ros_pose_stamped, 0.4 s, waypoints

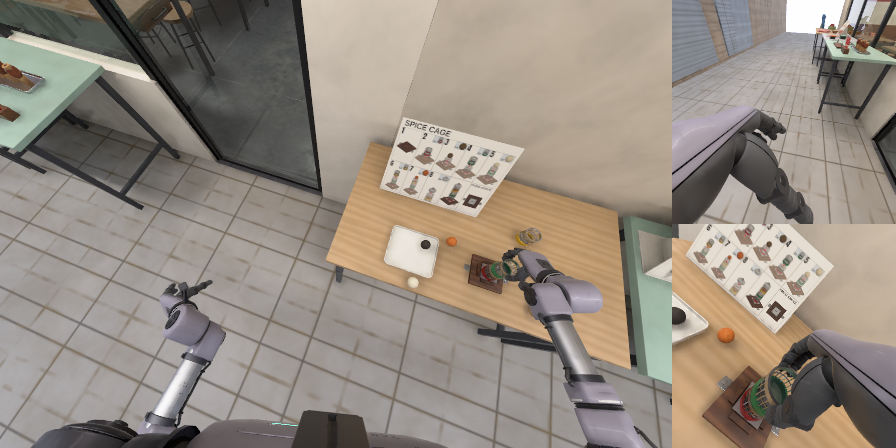R 410 -554 132, 0 0 -100, 99 -13 0, 50, tips 14 13 124, 23 77 125, 5 78 125, -12 41 57, -27 39 52. L 258 476 139, 57 6 -82, 24 -97 10, 96, tips 15 12 123, 26 -105 124, 5 -106 125, -16 -106 122, -40 -102 103. Base. Camera 216 5 903, 36 3 -93, 9 -100 0
right_pose: {position: {x: 0.4104, y: -0.5538, z: 0.1319}, orientation: {x: -0.752, y: -0.660, z: -0.002, w: 0.001}}
right_gripper: {position: 0.0499}
right_thumb: {thumb_x: 0.0141, thumb_y: 0.0125, thumb_z: 0.1244}
right_index: {index_x: 0.0232, index_y: 0.0769, index_z: 0.1253}
right_middle: {middle_x: 0.0050, middle_y: 0.0779, middle_z: 0.1252}
right_ring: {ring_x: -0.0116, ring_y: 0.0409, ring_z: 0.0571}
right_little: {little_x: -0.0274, little_y: 0.0385, little_z: 0.0523}
left_pose: {position: {x: 0.2583, y: 0.4758, z: 0.1389}, orientation: {x: 0.945, y: 0.128, z: 0.302, w: 0.010}}
left_gripper: {position: 0.0960}
left_thumb: {thumb_x: 0.0150, thumb_y: 0.0120, thumb_z: 0.1231}
left_index: {index_x: 0.0259, index_y: -0.1054, index_z: 0.1244}
left_middle: {middle_x: 0.0050, middle_y: -0.1062, middle_z: 0.1253}
left_ring: {ring_x: -0.0161, ring_y: -0.1064, ring_z: 0.1217}
left_little: {little_x: -0.0397, little_y: -0.1020, little_z: 0.1032}
base: {forward: 0.0000, left: 0.0000, turn_left: 0.000}

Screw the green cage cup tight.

right_pose: {position: {x: 0.4104, y: -0.5553, z: 0.1304}, orientation: {x: -0.952, y: -0.306, z: 0.000, w: -0.001}}
right_gripper: {position: 0.0349}
right_thumb: {thumb_x: 0.0178, thumb_y: 0.0425, thumb_z: 0.1183}
right_index: {index_x: 0.0222, index_y: 0.0611, index_z: 0.1223}
right_middle: {middle_x: 0.0050, middle_y: 0.0619, middle_z: 0.1212}
right_ring: {ring_x: -0.0116, ring_y: 0.0425, ring_z: 0.0556}
right_little: {little_x: -0.0275, little_y: 0.0402, little_z: 0.0507}
left_pose: {position: {x: 0.2582, y: 0.4757, z: 0.1388}, orientation: {x: 0.945, y: 0.128, z: 0.302, w: 0.010}}
